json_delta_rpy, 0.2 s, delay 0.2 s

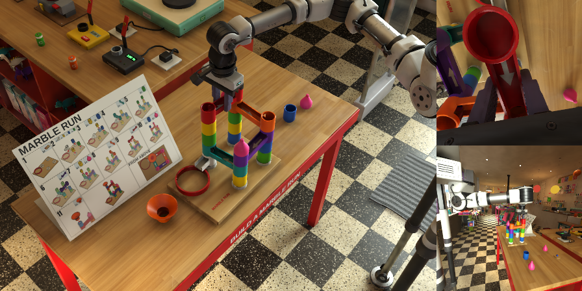R 760 98 233, 0 0 -100, 97 -23 0, 30. Base. Camera 317 968 1145, 31 -59 -74, -89 -46 0

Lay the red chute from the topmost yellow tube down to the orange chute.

{"arm": {"grip": 0.62}}
